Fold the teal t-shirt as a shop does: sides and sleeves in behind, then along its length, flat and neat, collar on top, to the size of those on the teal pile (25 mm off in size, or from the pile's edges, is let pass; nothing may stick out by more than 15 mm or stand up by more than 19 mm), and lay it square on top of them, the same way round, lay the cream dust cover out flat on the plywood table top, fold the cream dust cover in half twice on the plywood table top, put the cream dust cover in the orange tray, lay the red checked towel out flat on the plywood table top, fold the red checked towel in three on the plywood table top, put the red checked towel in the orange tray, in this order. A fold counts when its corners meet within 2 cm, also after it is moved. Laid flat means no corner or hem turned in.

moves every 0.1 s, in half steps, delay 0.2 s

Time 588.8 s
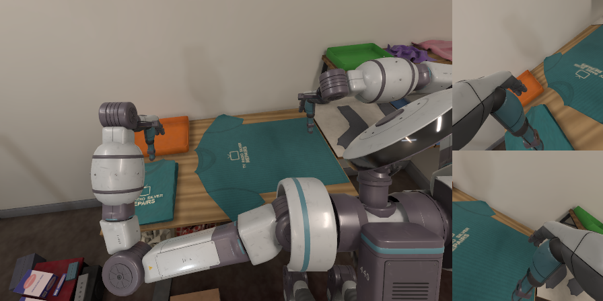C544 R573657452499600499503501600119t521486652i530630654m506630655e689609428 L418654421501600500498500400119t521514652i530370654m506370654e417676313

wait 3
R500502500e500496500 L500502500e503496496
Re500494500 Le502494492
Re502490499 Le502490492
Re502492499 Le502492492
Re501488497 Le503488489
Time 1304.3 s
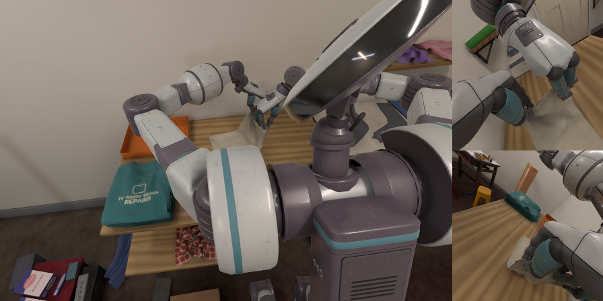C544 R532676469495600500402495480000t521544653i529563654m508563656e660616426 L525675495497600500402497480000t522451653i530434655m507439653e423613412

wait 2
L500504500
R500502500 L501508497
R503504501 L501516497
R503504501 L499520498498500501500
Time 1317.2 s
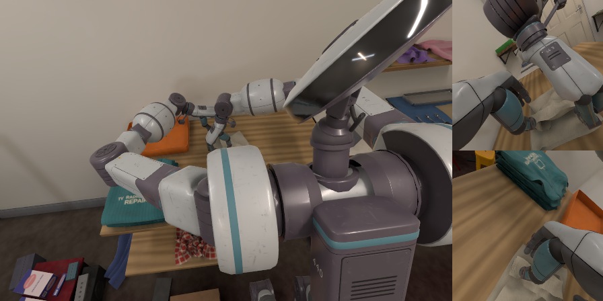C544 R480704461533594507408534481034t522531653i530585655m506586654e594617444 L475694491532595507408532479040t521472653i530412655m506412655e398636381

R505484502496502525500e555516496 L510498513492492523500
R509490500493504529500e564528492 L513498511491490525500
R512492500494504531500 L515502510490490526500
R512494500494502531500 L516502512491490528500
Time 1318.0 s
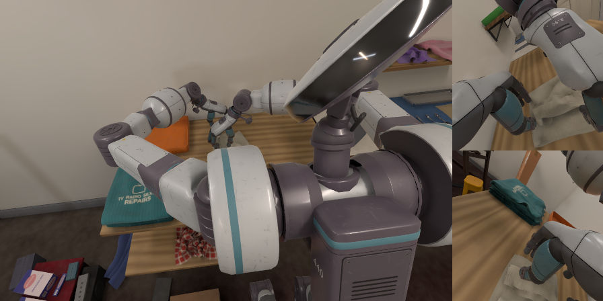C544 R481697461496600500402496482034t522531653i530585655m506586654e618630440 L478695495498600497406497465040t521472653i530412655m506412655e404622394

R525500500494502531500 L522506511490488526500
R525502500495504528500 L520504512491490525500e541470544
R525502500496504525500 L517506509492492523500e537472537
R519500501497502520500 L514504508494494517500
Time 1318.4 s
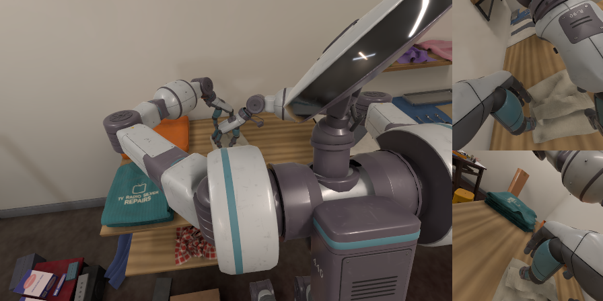C544 R485696461475597496404475485034t522531653i530585655m506586654e631641433 L481696497480597489412477459040t521472653i530412655m506412655e411617402

R514504501496500514500 L509504504495496512500
R507502501 L505502502498498505500
R502502499499500503500
hold
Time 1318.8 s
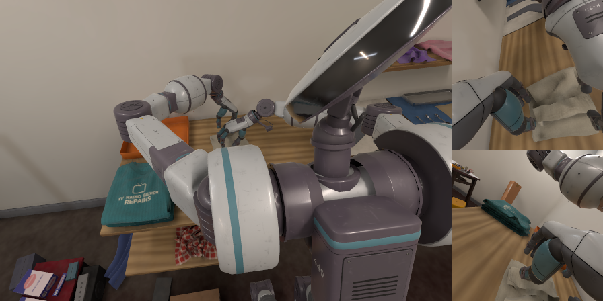C544 R488696461463593495408463487034t522531653i530585655m506586654e636648428 L483696499470594484417466457040t521472653i530412655m506412655e416614407

hold
R503502501t500502500i500499500m500498500 L502502499499500503500
R508506502499500503500t500504499i500498500m500499500 L506504499497502504500
R514510504498500505500t500510498i500494499m500497499 L511508496497502506500
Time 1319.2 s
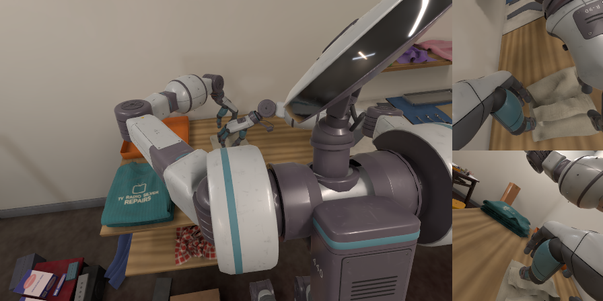C544 R488696461463593495408462487034t522531653i530585655m506586654e637648428 L483696498470594484417466457040t521472653i530412655m506412655e416614407

R516514505499500507500t500502500i500499500m500499500e517520486 L515510494496504509500
R517516506499500510500t500498500e517524481 L519514494495504512500
R518518504499500510500t500495501 L518516495495506512500
R516518505500500512500 L514518497495506512500
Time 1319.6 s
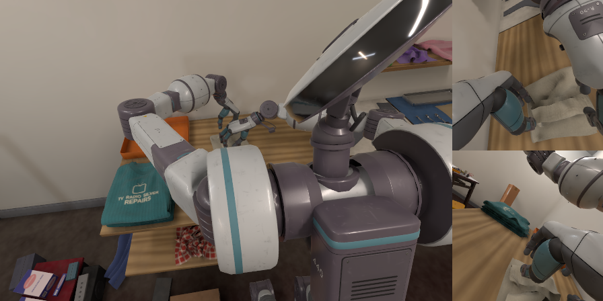C544 R491699462459591494410459487025t522537653i530582654m506583654e639652425 L485698497464592482418460459040t521472653i530412655m506412655e420614410

R512522500499500510500 L511520496495506512500
R505524502498500508500 L507520496496504509500
R503522501498500505500 L503520498497502506500
R500524500 L499524498
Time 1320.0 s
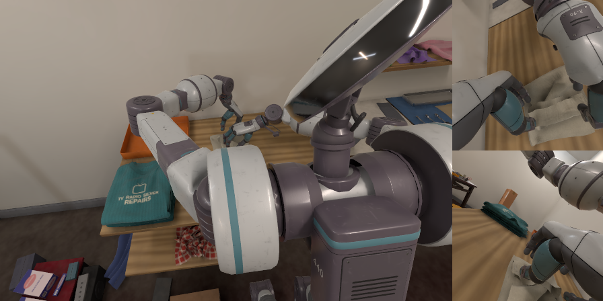C544 R493702463452588493413452488030t522533653i530583654m506583654e641659420 L488702496456588481420452464040t521472653i530412655m506412655e425614413

R500522500 L500524500
R500520500 L500522500
R500518500 L500522500e504504503
R500514500 L500516500
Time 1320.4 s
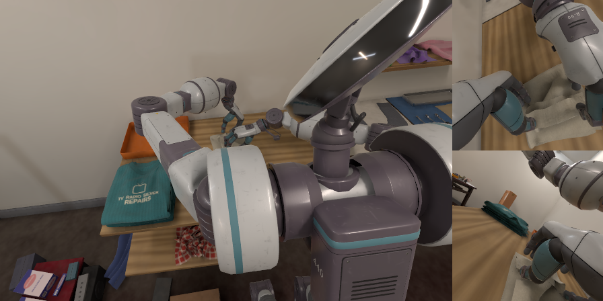C544 R493707463451587493414450488030t522533653i530583654m506583654e640662419 L488706496454587480421450465040t521472653i530412655m506412655e427617414

R500512500 L501512502
hold
hold
hold
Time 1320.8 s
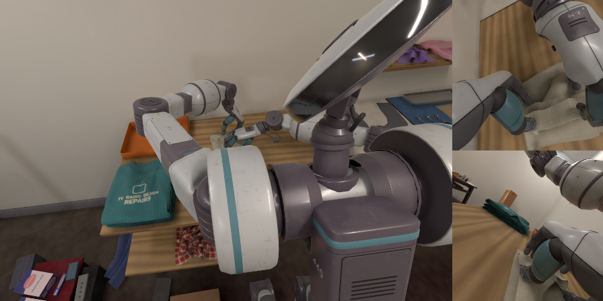C544 R494710463451587493414450488030t522533653i530583654m506583654e640664418 L488709496454587480421450465040t521472653i530412655m506412655e427617414

hold
R497502499t500502500i500499500m500498500 L498502497t500497500i500502500m500502500
Rt500505500i500495500m500495500 L495502496t500493500i500505500m500506500
R495502498t500505500 L494504497i500509500m500509500
R496502500t500505500i500495500m500495500 L494504497t500495500i500505500m500506500
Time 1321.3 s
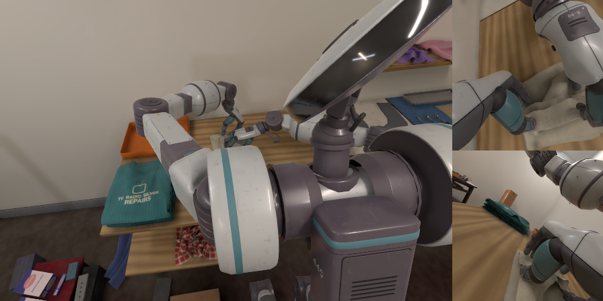C544 R493710463451587493414450488026t522534653i530582655m506581654e640664418 L488710496454587480421450465036t521470653i530414655m506414655e427617414

R496502500t500504500i500496500m500496500 L494504497t500496500i500506500m500506500
R496504500t500508498i500495499m500497499 L494502497t500496500
R496502500501500502500t499500500i500499500m500499500 L494502497t500497499i500503499m500502499
R496502500t500503499i500498499m500499499 L494502497t501487496i500509497m500505498
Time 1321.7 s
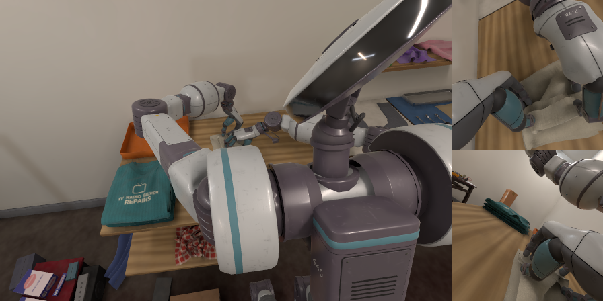C544 R492711463451587493414450488014t522541653i530575654m506576654e639664418 L486710495454587480421450465022t522464653i530421655m506422655e426618413

R497502499t501511497i500492498m500496499 Lt500499500i500501500m500501500
Rt500501500i500499500m500500501 Lt500493498i500504499m500503499
Rt501507498i500496499m500498499 Lt501490497i500506498m500504499
Rt499492502i500505502m500502501 Li500508498
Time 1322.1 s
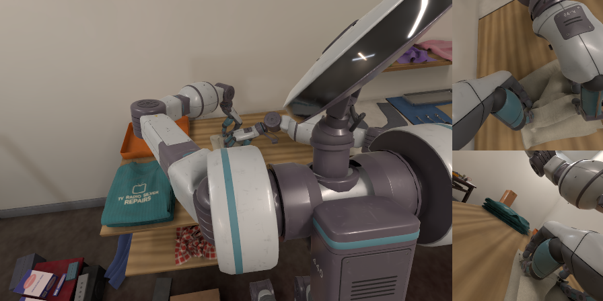C544 R491711462450587493414450488003t522548651i530570653m506574654e638665418 L485711495454587480421450465012t522457652i530426654m506425654e425618413

Lt500496499i500503499m500502499
Rt499493502 Lt499503501i500499501m500500501
Lt499506502i500497501m500499501
Lt499506502
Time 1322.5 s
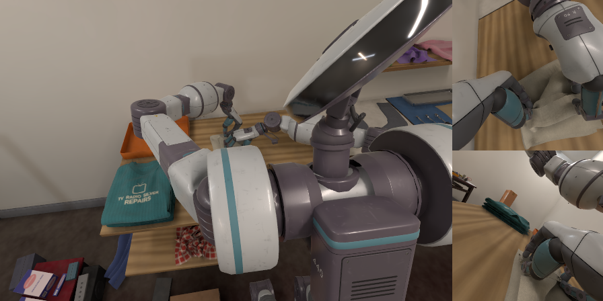C544 R491711462450586493414450488013t521541653i530574655m506575654e638665418 L485711495454587480421450465000t522449650i530431652m506428653e425618413

Lt500505502i500497501
Lt500507503i500494502m500496501
Lt500507502i500494502m500495501
hold
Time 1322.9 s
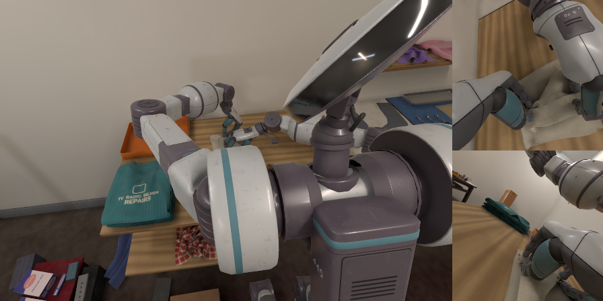C544 R491711462450586493414450488014t521540653i530575655m506575654e638665418 L485711495454587480421450465009t522457652i530427654m506427654e425618413

hold
hold
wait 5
R498500501500500496500e501480513 L497500499503500496500
R497500499500500488500e498464524 L496500497504500491500
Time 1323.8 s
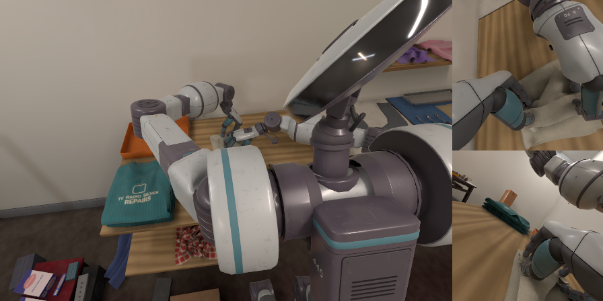C544 R491711462450587493414450488014t521540653i530575655m506575654e638665418 L485711495454587480421450465018t522461653i530423655m506423655e425618413

R497498502501500486500 L495500498505500488500
R497500499
R500500500501500497500
hold
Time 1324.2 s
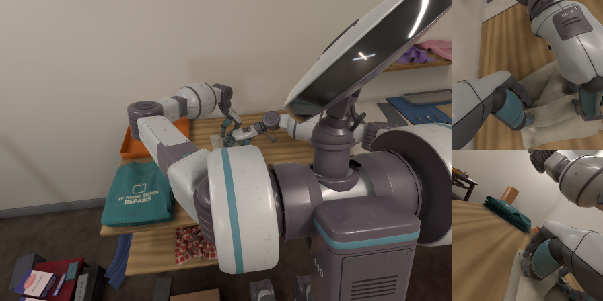C544 R491711463456590494411456488014t521540653i530575655m506575654e637659422 L485711495459590482418456464018t522461653i530423655m506423655e422619410

hold
hold
hold
hold
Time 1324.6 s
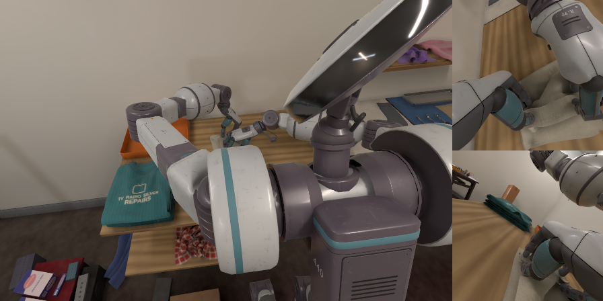C544 R491711463457590494411456488014t521540653i530575655m506575654e638659422 L485711495460590482418456464018t522461653i530423655m506423655e422619410

R500500500500500496500 L500500500503500496500
R498500501501500490500 L497500499504500491500
R496500500503500485500 L495500498507500484500
R492500498503500477500 L492500498509500479500
